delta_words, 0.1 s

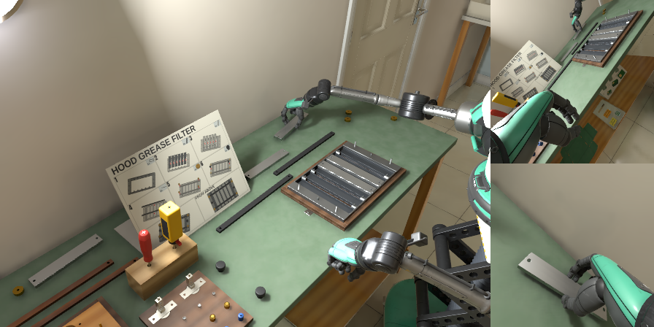R 204 965 1484, -4 100 5, -81 -6 59, 32, tips 15 23 124, 23 70 125, 7 70 125, -10 40 60, -21 40 55. L 256 836 637, 0 100 0, 41 0 -91, 8, tips 15 -35 124, 24 -58 125, 6 -59 125, -10 -40 66, -22 -39 59. Base. Camera 991, 1 62 78, 100 -1 0

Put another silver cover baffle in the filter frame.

R right 8 up 38 near 9 tipnear 1 ccw 2 close 15t501510498i499495499m500496499r500501497l500501498 L right 0 close 1t500500500i501500500m500500500r500500500l500500500
